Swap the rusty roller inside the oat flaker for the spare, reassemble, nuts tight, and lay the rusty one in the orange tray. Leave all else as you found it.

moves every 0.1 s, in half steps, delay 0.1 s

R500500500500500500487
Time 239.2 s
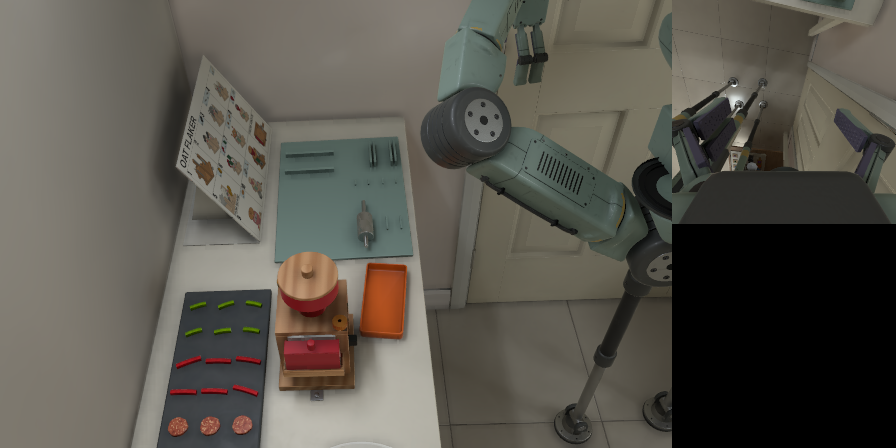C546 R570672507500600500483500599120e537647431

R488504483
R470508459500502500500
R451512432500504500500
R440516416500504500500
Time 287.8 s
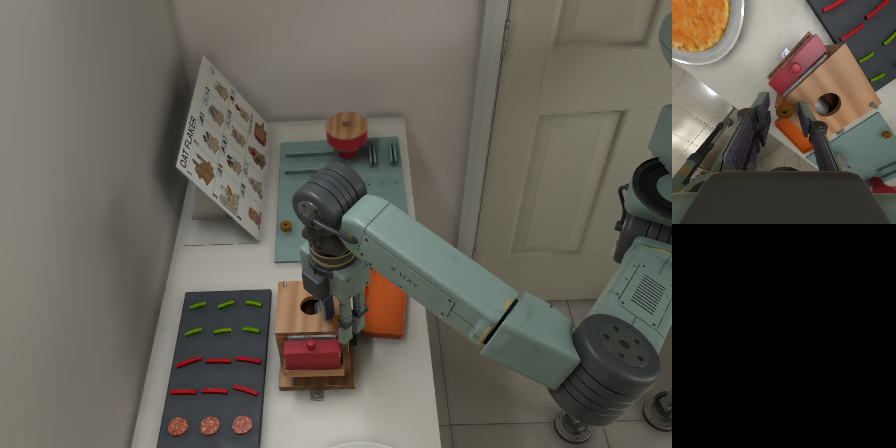C546 R491705397500600500447500585036e565668350

R500500500500626500500e498502501
R500500500500620500500e501494502
R500500500500578500500
R501500497500532500500
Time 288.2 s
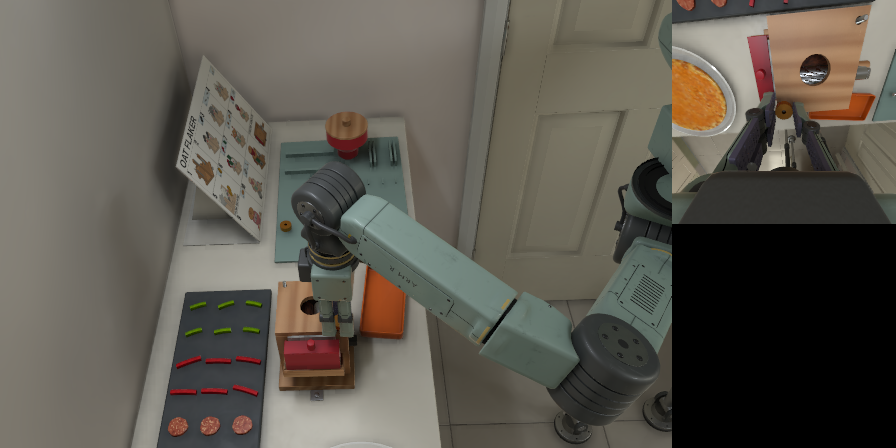C546 R491705397500600500520500598021e565668350

hold
hold
R501500496498448501500
R501500496498398501500
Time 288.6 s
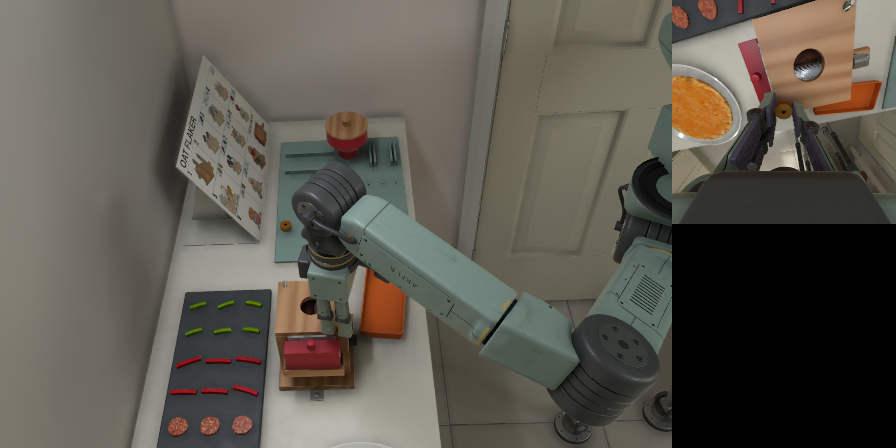C546 R491705397500600501512499599021e565667350

R501500496500374500500
R501500497499370498500e514458510
R501500497499370498500
R501500497499370498500e506480506
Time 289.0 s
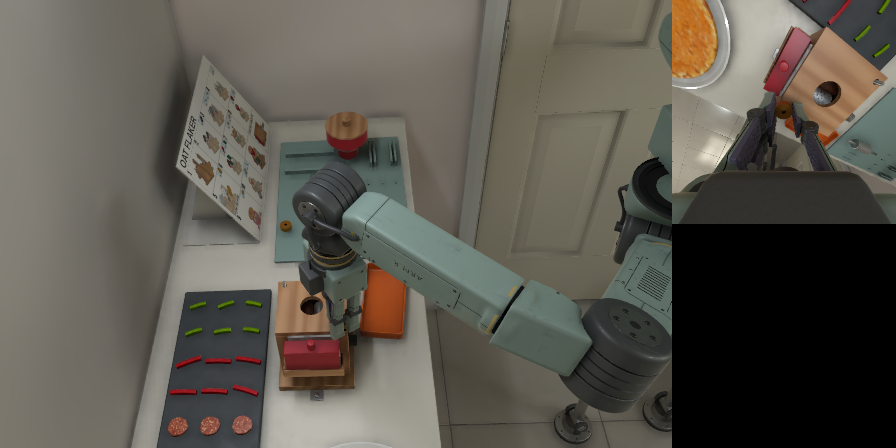C546 R491705397500600500431500572020e568660352

R501500497499368498500e503490503
R499500498500370500500e499496503
R499500498500370500500e501494502
R499500498500372500500e498502501
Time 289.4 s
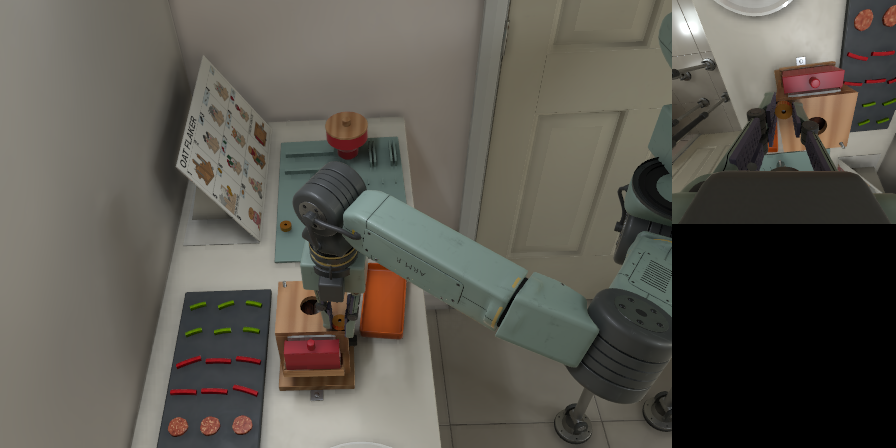C546 R492705397500600500401500489020e569659352

R499500498500374500500e501496502
R499500498500374500500e498502501
R499500498500372500500e498500501
R497500499502374499500e497504499
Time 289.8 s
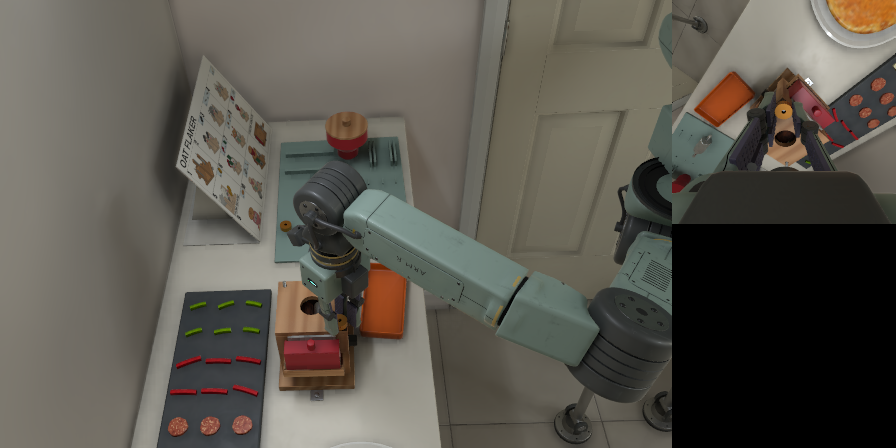C546 R492705397500600500446500416020e569659352

R497500499502374499500e500498500
R497500499500372500500e500502500
R497500499500370500500e499498503
R497500499500372500500e500502500
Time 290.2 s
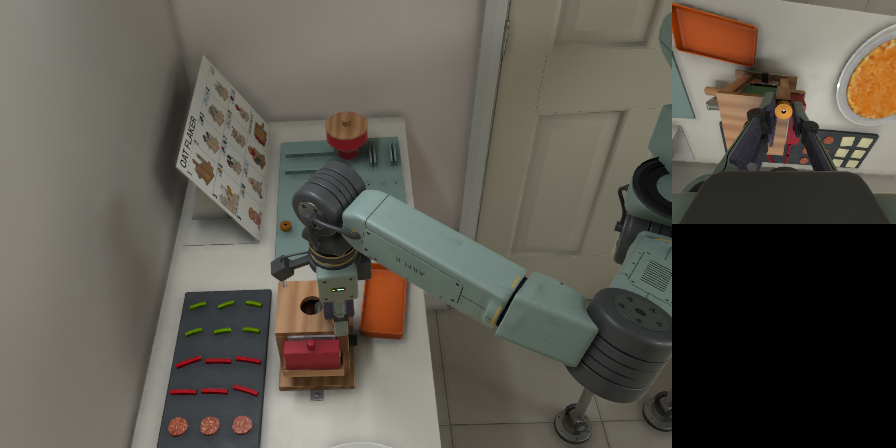C546 R492705397501600500531500405020e569659352

R497500499498370501500e502498499
R497500497498374501500e499502498
R497500497498372501500e500498500
R497500497500388500516e500500500
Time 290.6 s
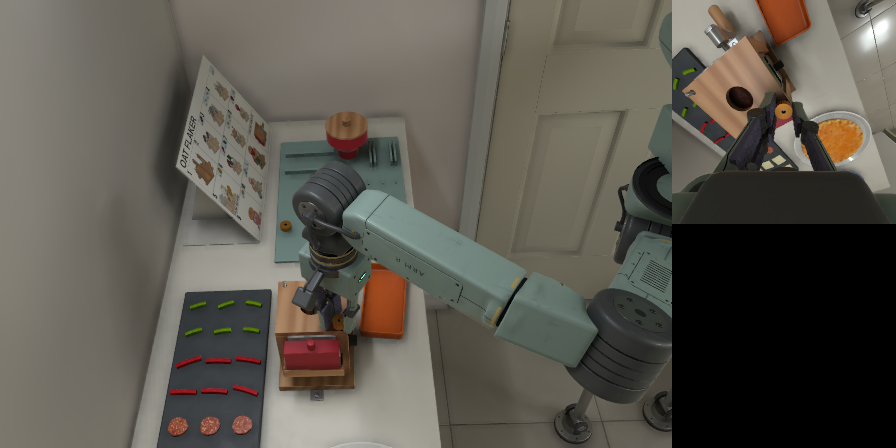C546 R492705397500600500594500466020e569659352

R497500497500474500500
R499500498498564501500
R501500502498616501500e485538492
R500500500500628500500
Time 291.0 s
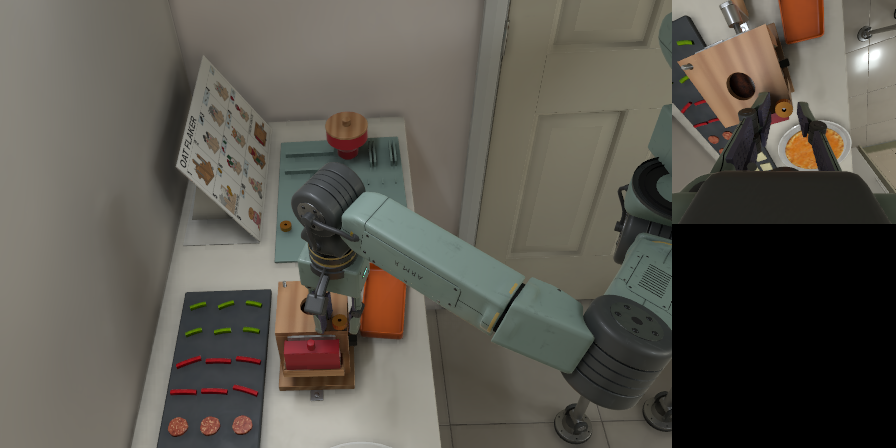C546 R492705397500600500585500448036e567663351

R500502500500628500500
R500500500500628500500e495514497
R500500500500628500500e498502501
R500500500500630500500
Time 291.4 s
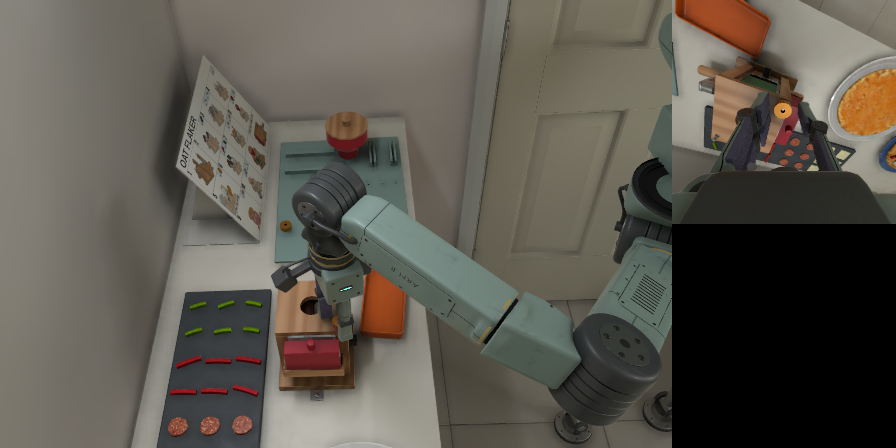C546 R491705396500600500511500401036e565667350

R500500500500626500500e500498500
R500500500500624500500
R500498500500624500500e504492501
R500502500500628500500e502500499
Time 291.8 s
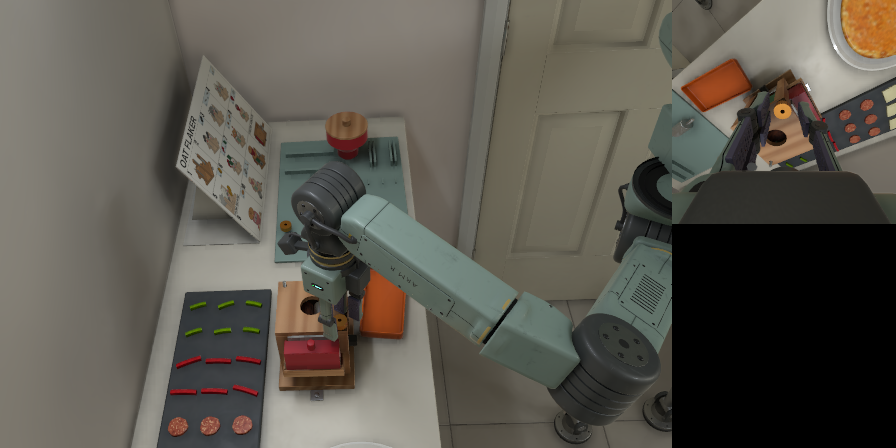C546 R492705397500600500431500428036e565668350

R500500500500630500500e500502500
R500500500500626500500e502498499
R498500501500624500500
R500500500500628500500e502498499
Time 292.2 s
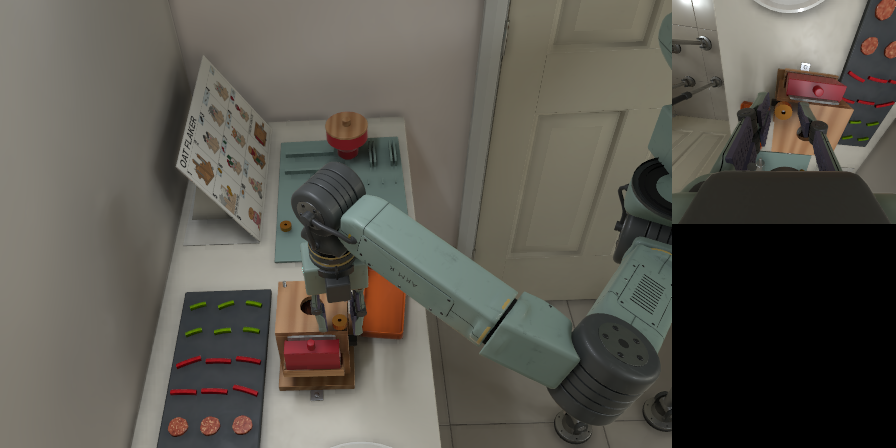C546 R491705396500600500400500510036e565668350

R500502500500628500500e502498499
R500500500500628500500e502498499
R500498500500630500500e504498499
R500500500500628500464
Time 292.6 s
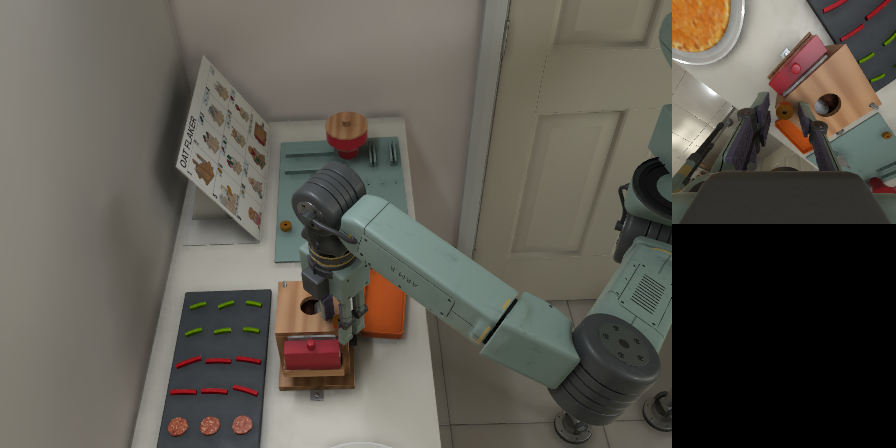C546 R491705397500600500446500584036e565667350

R500500500500626500500e497516497
R501500502500618500500e500500500
R500500500500578500500e505484503
hold
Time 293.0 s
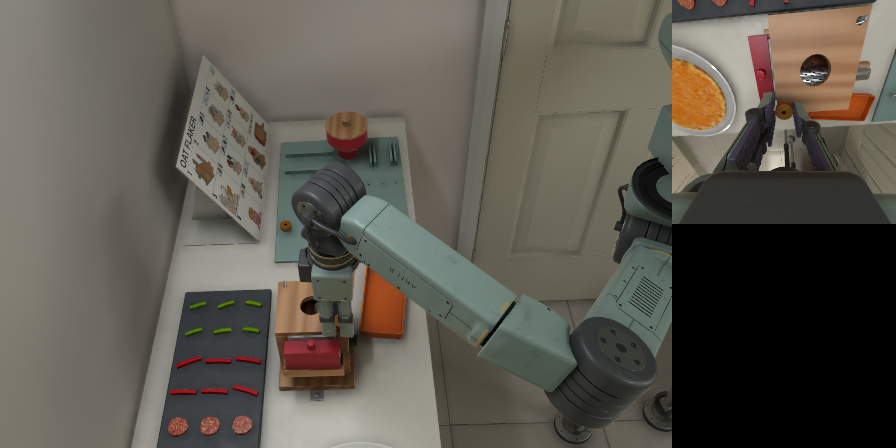C546 R491705397500600500520500598021e565668350

R501500496500506500500
hold
hold
R501500496500448500500
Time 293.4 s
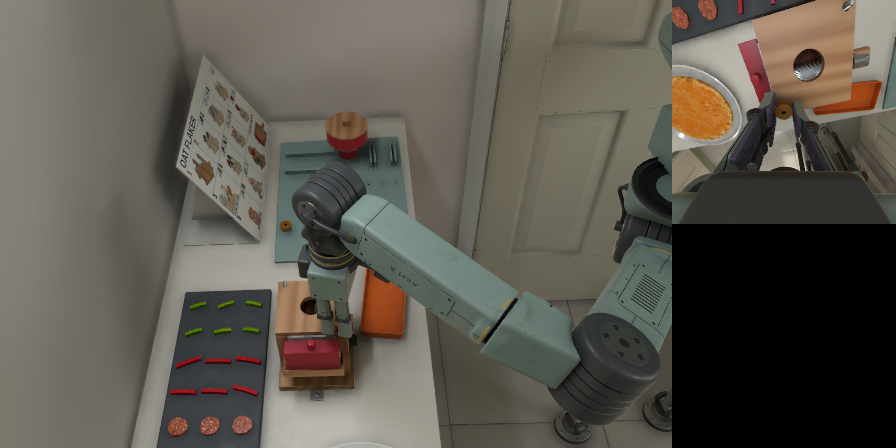C546 R491705397500600500523500597021e565668350

R501500496500398500500
R501500496500372500500
R501500497499370498500
R501500497499368498500
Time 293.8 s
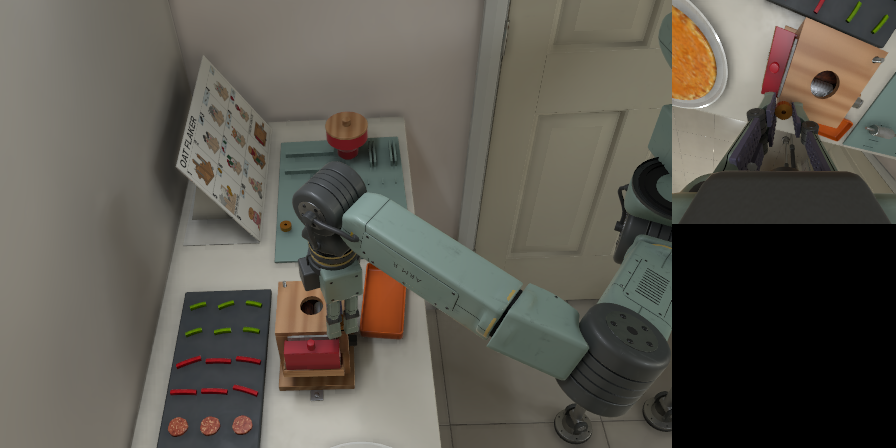C546 R491705397500600500449500586020e567662351

R501500497500368500500e508478506
R501500497500370500500
R501500497500372500500e500500500
R499500498500372500500
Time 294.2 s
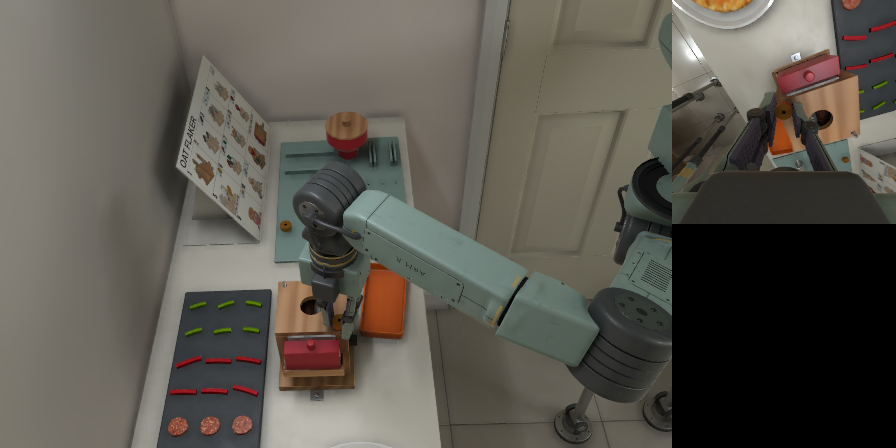C546 R491705397500600500401500512020e569658352

R499500498500374500500e496506499
R499500498500370500500e498500501
R499500498502374499500e495510497
R499500498502372499500e499496503
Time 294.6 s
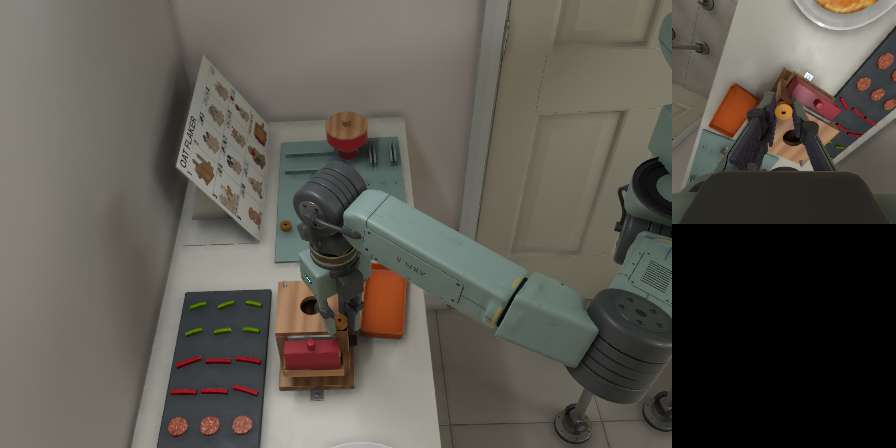C546 R492705397500600500428500431020e569659352

R497500499500372500500e497506499
R497500499500372500500
R497500499500372500500e497504499
R497500499500374500500e502498499
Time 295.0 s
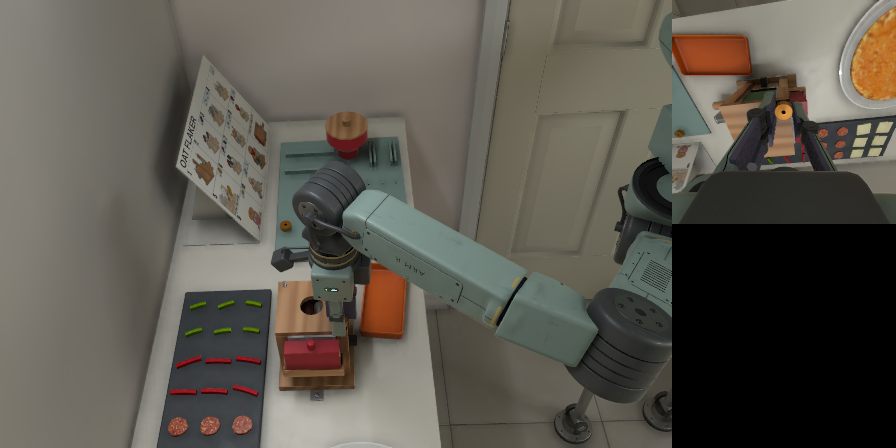C546 R492705397500600500510500401020e569659352

R497500499500374500500e500502500
R497500497500374500500e503496501
R497500497498374501500e500502500
R497500497498370501500e500498500
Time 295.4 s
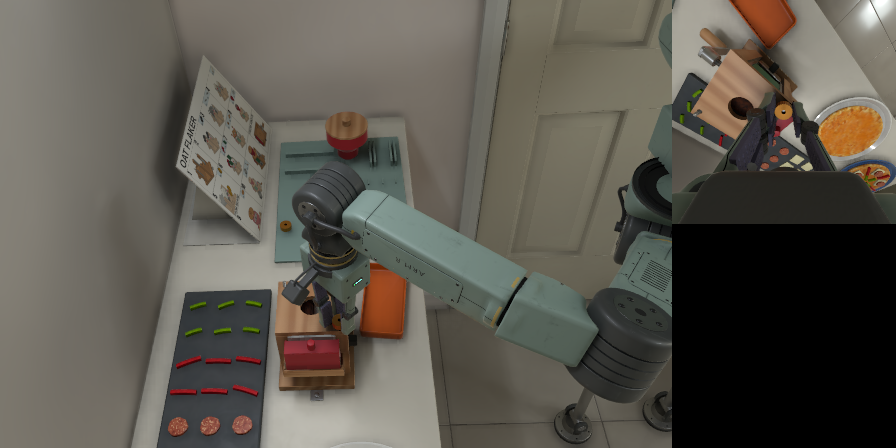C546 R492705397500600501584500445020e569659352

R497500497498388501516e500500500
R497500497498470501500
R499500496498564501500
R500500500500616500500
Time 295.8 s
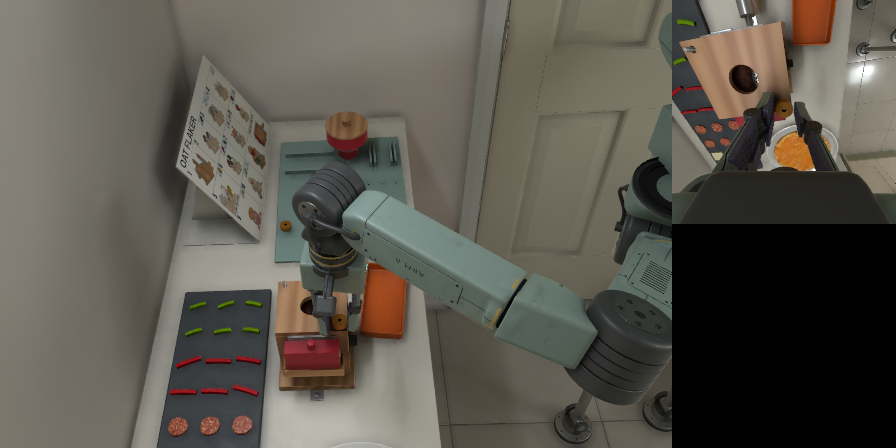C546 R491705396500600500595500468034e568661351

R500500500500628500500e484542490
R500502500500628500500
R500502500500628500500e492522496
R501500502500628500500e498502501
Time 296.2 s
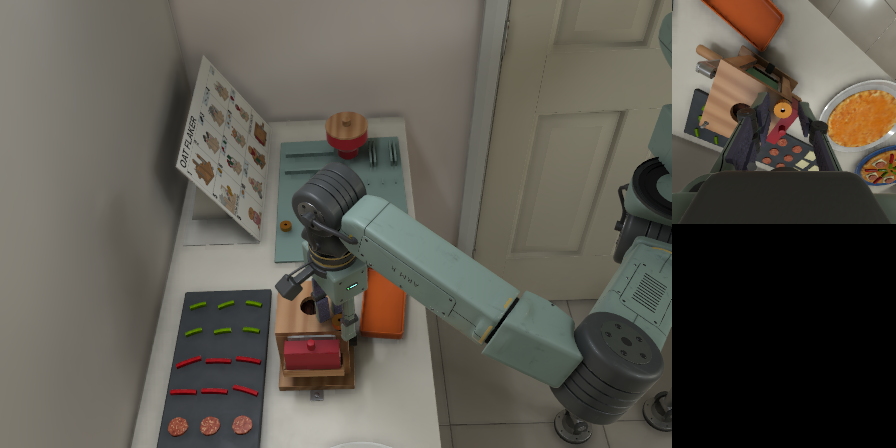C546 R491705396500600500534500406037e565668350

R501498502500628500500
R500500500500626500500e501496502
R500502500500628500500
R499500498498628501500e500500500
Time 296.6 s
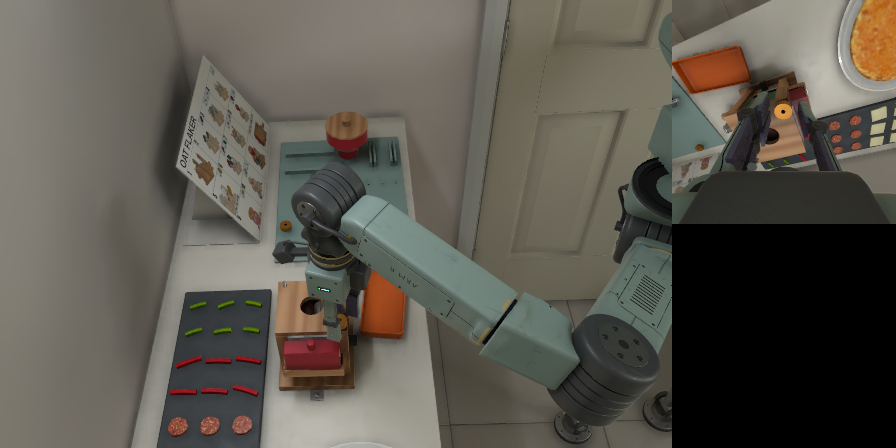C546 R492705396500600500447500415037e565668350

R498500501500626500500e500498500
R500500500500628500500e500498500
R500500500500628500500e504492501
R500500500500626500500
